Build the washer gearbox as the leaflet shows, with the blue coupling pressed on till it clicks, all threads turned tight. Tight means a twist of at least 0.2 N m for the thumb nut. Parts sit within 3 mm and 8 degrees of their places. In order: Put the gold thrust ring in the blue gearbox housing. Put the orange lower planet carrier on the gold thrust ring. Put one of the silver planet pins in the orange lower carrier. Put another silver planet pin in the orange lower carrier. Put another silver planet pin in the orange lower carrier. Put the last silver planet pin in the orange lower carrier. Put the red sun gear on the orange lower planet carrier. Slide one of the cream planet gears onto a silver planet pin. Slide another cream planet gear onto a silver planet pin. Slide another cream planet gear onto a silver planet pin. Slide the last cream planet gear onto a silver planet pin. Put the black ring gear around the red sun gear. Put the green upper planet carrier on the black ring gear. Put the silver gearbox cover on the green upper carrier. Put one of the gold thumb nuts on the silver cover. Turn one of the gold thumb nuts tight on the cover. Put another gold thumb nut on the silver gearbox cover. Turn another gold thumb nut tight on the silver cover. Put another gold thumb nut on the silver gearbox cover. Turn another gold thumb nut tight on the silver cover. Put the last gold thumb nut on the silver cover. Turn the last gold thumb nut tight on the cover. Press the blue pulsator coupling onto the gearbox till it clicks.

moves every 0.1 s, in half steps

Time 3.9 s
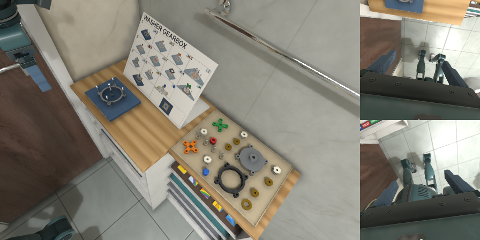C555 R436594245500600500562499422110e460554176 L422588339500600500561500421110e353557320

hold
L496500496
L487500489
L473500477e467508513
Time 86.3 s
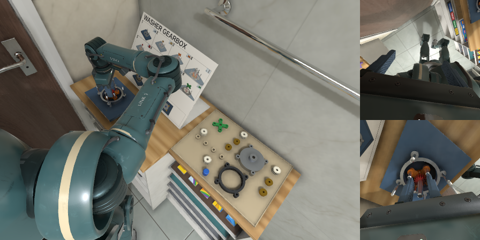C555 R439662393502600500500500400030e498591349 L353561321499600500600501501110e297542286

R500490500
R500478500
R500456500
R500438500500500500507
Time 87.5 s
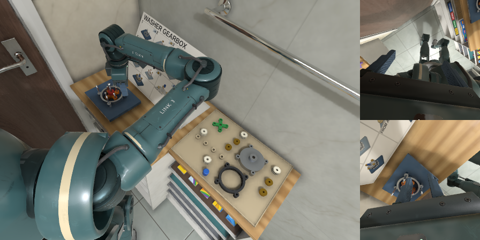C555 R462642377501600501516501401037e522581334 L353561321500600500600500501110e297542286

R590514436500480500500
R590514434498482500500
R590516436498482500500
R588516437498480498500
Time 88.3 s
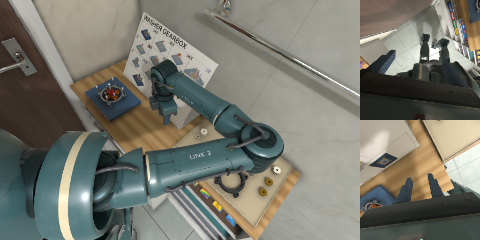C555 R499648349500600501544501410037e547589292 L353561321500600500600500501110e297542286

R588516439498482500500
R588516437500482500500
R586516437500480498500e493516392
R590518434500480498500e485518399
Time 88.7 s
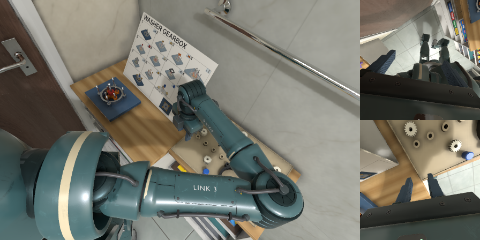C555 R518652336500600501556500417037e549591267 L353561321500600500600500501110e297542286

R588518439498480500500e482514405
R582520441498482500500e479506418
R567528451500482500500e480506440
R550536463500484498500
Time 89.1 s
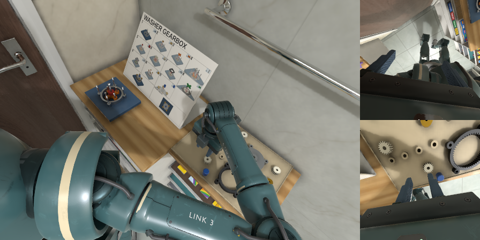C555 R535656324500600500566500425037e544594250 L353561321500600500600500501110e297542286

R528534481500490498500
R511526493500494498500
hold
R500504500
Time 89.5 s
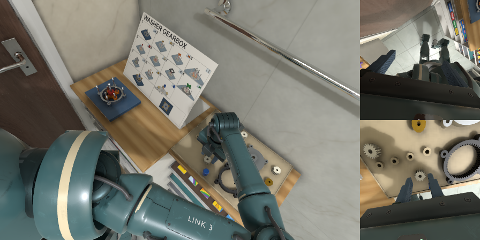C555 R539662321501600500570500429037e543593247 L353561321500600500600500501110e296541286

hold
hold
R500508500498498500500
R500516500
R500524500500498500500
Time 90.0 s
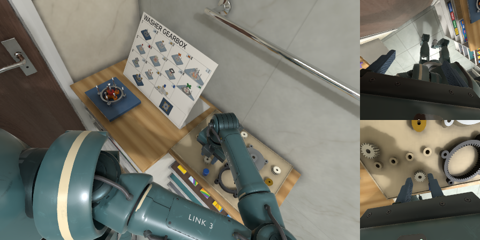C555 R539664321501600499571499430037e544593248 L353561321500600500600500501110e296541286

R500528500
R500524500
R500514500
hold
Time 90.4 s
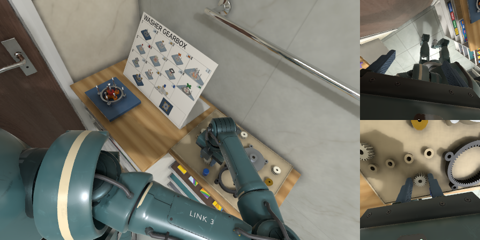C555 R539668321501600500572499430037e544593249 L353561321499600500600501501110e297541286

hold
R500500500500500500477
hold
hold
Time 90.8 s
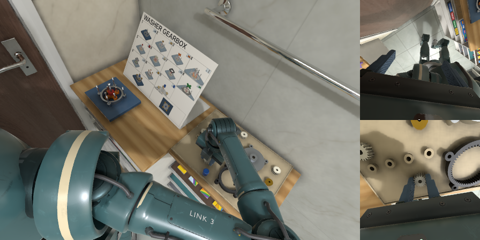C555 R539668321501600500571499430026e544593249 L353561321499600500600501501110e297541286

hold
hold
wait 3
R500490500
R500478500e497508492
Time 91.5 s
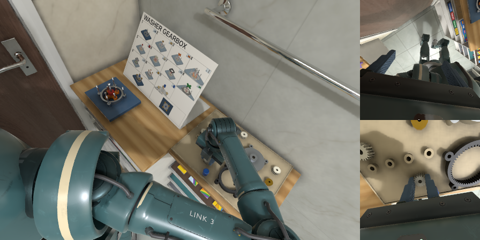C555 R539668321501600500572499430025e544593249 L353561321499600500600501501110e297541286

R498460500
R496446500
R489438507
R476440517500498502500
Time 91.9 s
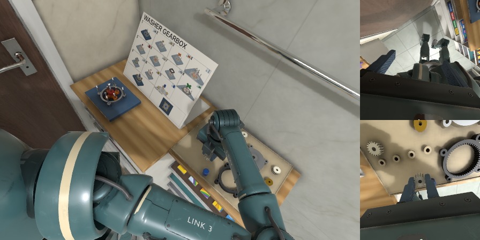C555 R538657322501600500571499430025e544593247 L353561321499600500600501501110e297542286

R449456533
R429472548500496500500e520498560
R415482555e521500582
R409486558498496500500
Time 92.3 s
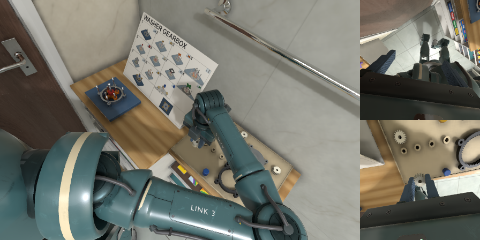C555 R527650329501600500573500432025e547593259 L353561321499600500600501501110e297542286

R410486560
R409488558500496502500
R409486558
R409486558502496500500
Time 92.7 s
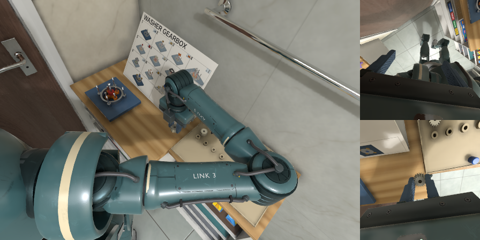C555 R505647343500600499575499433025e549589282 L353561321499600500600501501110e297542286

R410486560500496500500
R409486558500496502500
R409486558500496502500e459476609
R410486560e451476606
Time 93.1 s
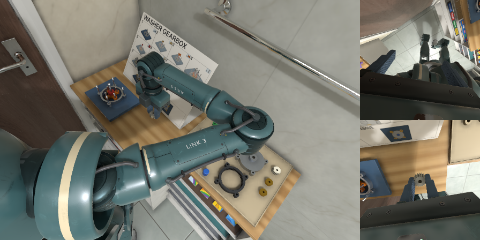C555 R486644355500600499577499436025e542585307 L353561321499600500600501501110e297542286

R412484559502496500500
R409486558
R409488558500496500500
R407490558500496500500
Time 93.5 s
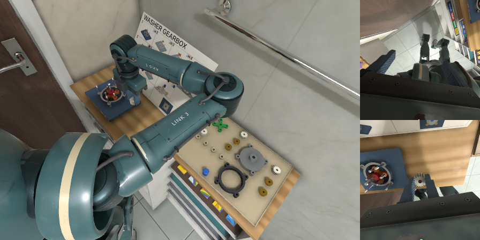C555 R467641368501600499578499437025e529582327 L353561321499600500600501501110e297542286

R407492558500496502500
R409494558502496502500
R411496557
R413500555502496500500
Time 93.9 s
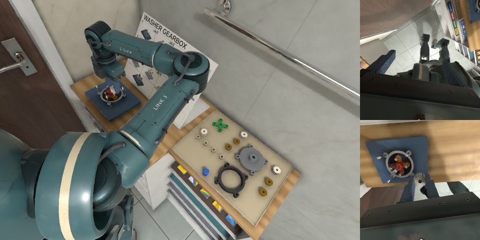C555 R447640380500600500580499439025e511581342 L353561321499600500600501501110e297542286

R427514548
R445532536
R472548521e467518515
R491556509500498502500e490520505
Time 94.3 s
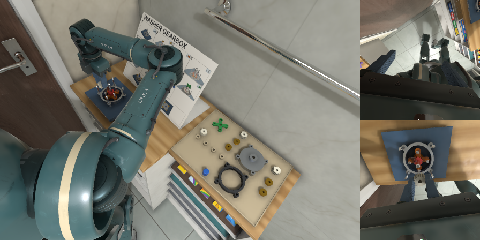C555 R435646388501600500580499440025e498584349 L353561321499600500600501501110e297542286

R500546502
R502532500500500500500
hold
hold
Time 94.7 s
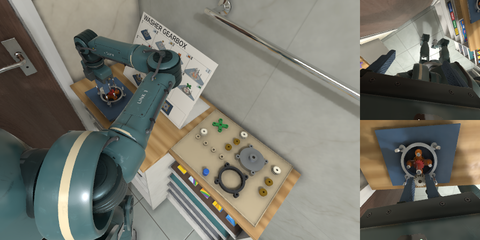C555 R435653388500600500581500441025e498587349 L353561321500600500600500501110e297542286

R500500500
hold
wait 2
R502502502502500500500
R502506502
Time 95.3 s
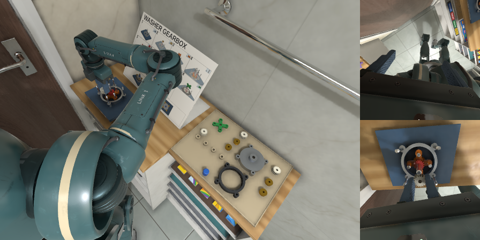C555 R435653388500600501581500441025e498587349 L353561321499600500600501501110e297542286

R500510500
R500510500
R500510500
R500508500
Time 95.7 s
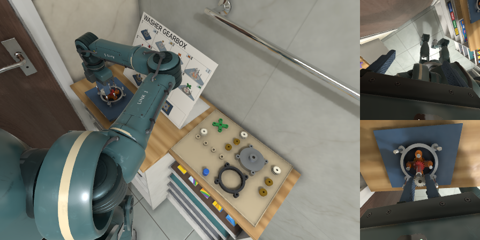C555 R435655388500600501581500441025e498588349 L353561321499600500600501501110e297542286

R500508500
hold
hold
hold
R500510500
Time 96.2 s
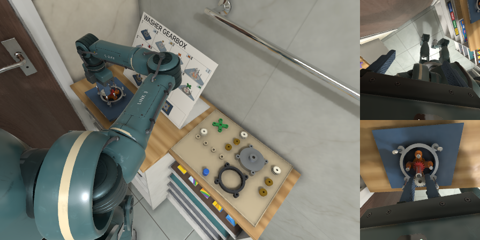C555 R435656388500600501581500441025e498589349 L353561321499600500600501501110e297542286

R500520500
R500524500
R500520500500500500510
R500514500500500500508
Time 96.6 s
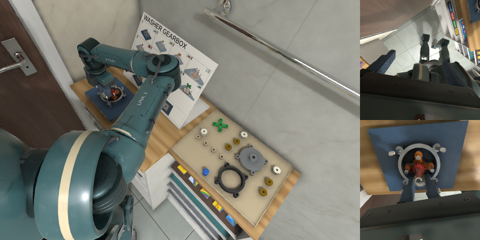C555 R435661388500600501581500441027e497591349 L353561321499600500600501501110e297542286

hold
hold
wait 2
R500490500
R500476500
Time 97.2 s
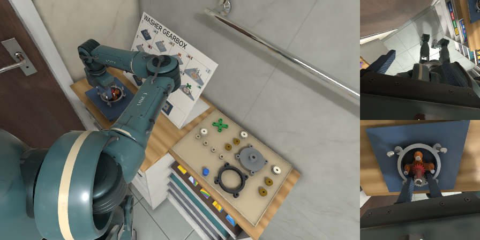C555 R435661388500600501581500441033e497591349 L353561321499600500600501501110e297542286

R500454500
R500436500500500500504
R508424497
R519424490500502500500
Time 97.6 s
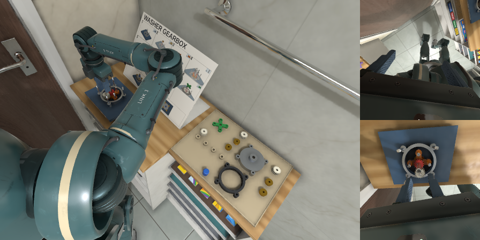C555 R436648388500600501581500441037e499585348 L353561321500600500600500501110e297542286

R548448475500506500500
R578476462500510500500
R596498454498514500500
R600502451498514500500e588496441
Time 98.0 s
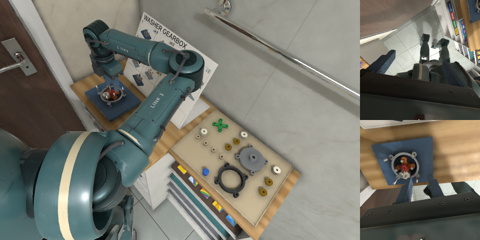C555 R450641381500600501576501436037e513582341 L353561321500600500600500501110e297542286

R599506449500514498500
R599506449500514498500
R600506451498514500500
R602506451498514500500
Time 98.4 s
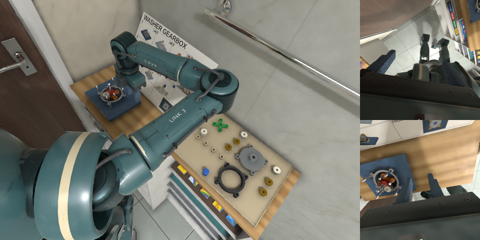C555 R471642370500600501569500428037e531583325 L353561321500600500600500501110e297542286

R602508451500514500500
R600508451500514498500
R598506452500514498500
R599506449498514500500
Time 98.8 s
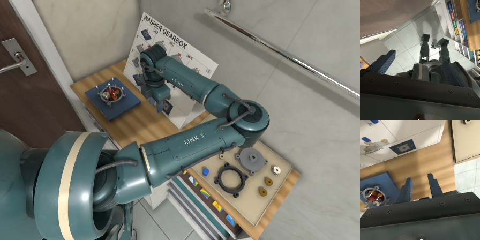C555 R492644360501600501562500421037e543586305 L353561321500600500600500501110e297542286

R601508449498514500500
R602508451500514500500
R600506451500514500500
R599506449500514500500
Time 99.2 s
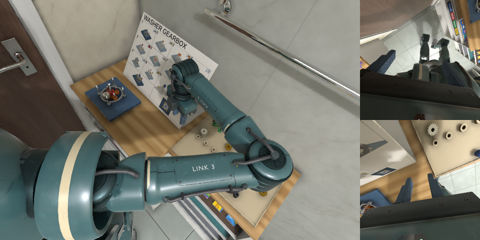C555 R513645349500600501553501415037e549589283 L353561321500600500600500501110e297542286

R599508449500514498500
R600508451500514498500e496518420 Le500500498
R598506452498512500500e493520428
R598506452498514500500
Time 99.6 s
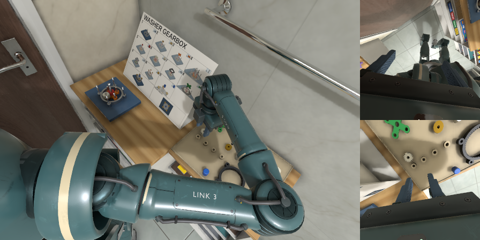C555 R535647339500600500545500410037e548593265 L353561321500600500600500501110e297542286

R600506451500514500500
R598506452500514498500
R598508452500514498500e488512457
R600508451500514500500
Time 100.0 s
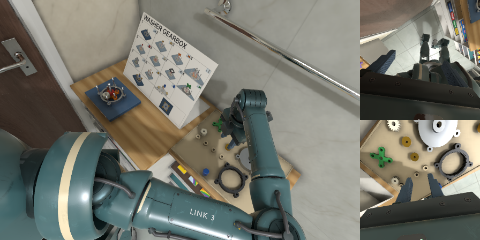C555 R556648329500600500535500406037e546594254 L353561321500600500600500501110e297541286

R600508455500514500500
R602508459500514500500
R603510463500514498500e503500506
R603510465500514498500e506502516
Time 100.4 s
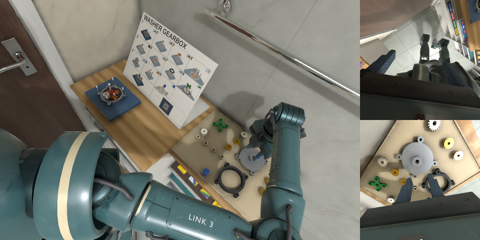C555 R578650319500600500525500403037e545594252 L353561321500600500600500501110e297542286

R604512471500514498500e509498527
R602514475500512500500e510496539
R585526481500510500500
R561534490500508498500
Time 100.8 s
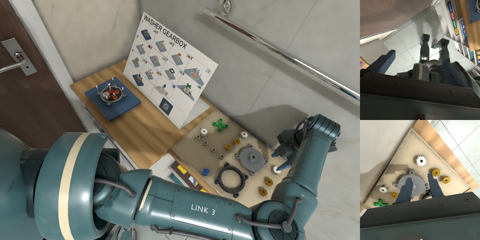C555 R598653314499600500516500401037e547594259 L353561321499600500600501501110e297542286

R536532496
R514524501500502498500
R504514500
hold
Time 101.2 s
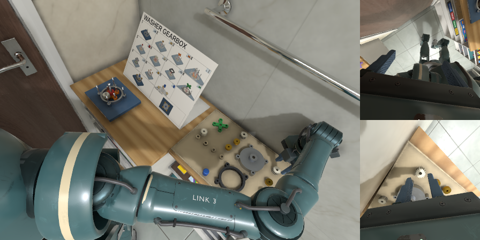C555 R603659313500600500514500401037e548593263 L353561321500600500600500501110e297542286

hold
hold
R500506500
R500514500502498500500
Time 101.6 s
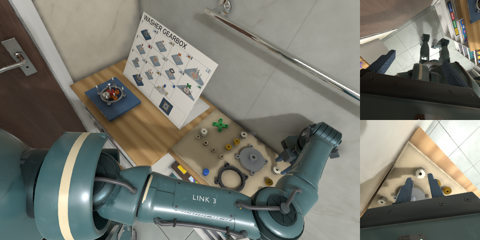C555 R603659313500600500514500401037e548593263 L353561321500600500600500501110e297542286

R500524500
R502532498500498498500
R502532500
R500528500
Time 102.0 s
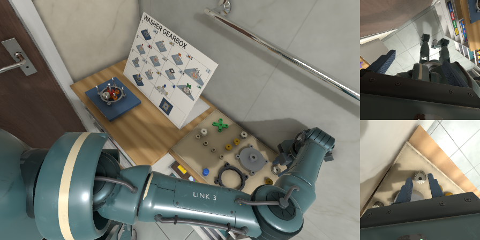C555 R603666313501600500515500401037e548594264 L353561321499600500600501501110e297542286

R500520500
R500510500
R500504500
R500502500
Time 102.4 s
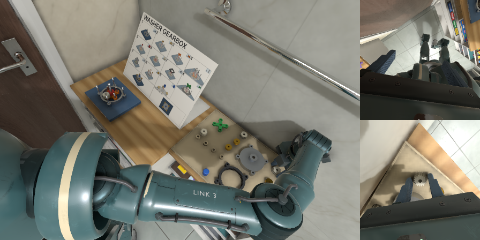C555 R603668313501600500515500401037e548594265 L353561321499600500600501501110e297542286

hold
hold
R500500500500500500477
hold
hold
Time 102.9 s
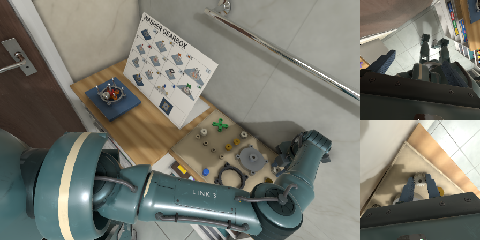C555 R603668313501600500515500401028e548594265 L353561321499600500600501501110e297542286

hold
hold
hold
R500490500
R500476500
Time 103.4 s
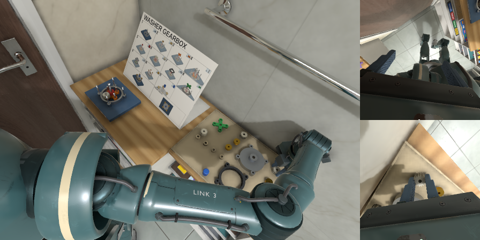C555 R603668313501600500515500401024e548594265 L353561321499600500600501501110e297542286

R498456500
R494442501e496506482
R480436502500498502500e496506476
R461440508
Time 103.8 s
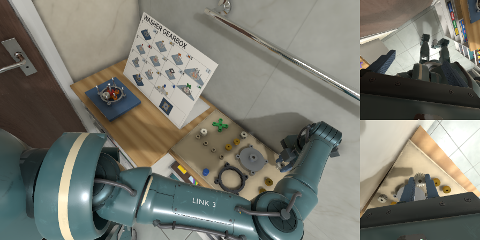C555 R601656313501600501516501401024e547594261 L353561321499600500600501501110e297541286

R431458513498496500500
R406474520500494500500
R394484523500494500500e488506459
R392488525500494502500e491506473
